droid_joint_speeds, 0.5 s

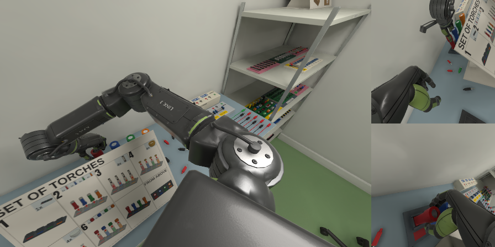R joints 93 17 -110 79 -110 98 -44, 556 -154 127, 1 1 -100, 29 -96 0, 40, tips 15 19 124, 23 75 126, 6 74 125, -11 43 56, -22 42 51. L joints 99 49 -98 84 114 -56 -31, 557 196 231, 0 0 -100, -50 87 0, 13, tips 15 -27 124, 15 -66 125, 7 -44 74, -10 -40 66, -21 -39 60. Torso joints 463. Base. Head -59 44. Camera 68 -68 615, 37 -62 -70, -86 -51 0

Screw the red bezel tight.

[0.18, 0.57, -0.24, 0.66, -0.53, -1.16, -1.47, 0.56, 0.000, -0.002, 0.000, 0.000, 0.002, -0.002, 0.000, 0.002, 0.000, 0.002, -0.008, 0.017, 0.001, -0.006, 0.014, -0.01, 0.00, 0.00, -0.01, 0.00, 0.01, -0.01, 0.87, 0.000, 0.000, 0.000, 0.000, 0.000, 0.000, 0.000, 0.000, 0.000, 0.000, 0.000, 0.000, 0.000, 0.000, 0.000, 0.005, 0.000, 0.000, 0.000, 0.00, 0.00]
